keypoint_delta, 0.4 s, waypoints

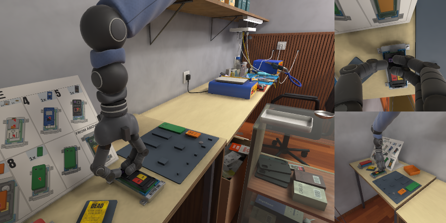R -128 340 410, 0 100 0, 73 0 68, 7, tips 0 -17 159, 15 14 161, -15 11 159. Camera 1150, -1 37 93, 100 2 0

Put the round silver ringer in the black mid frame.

R500497500496500496503500502t500501500i500500500m500502501
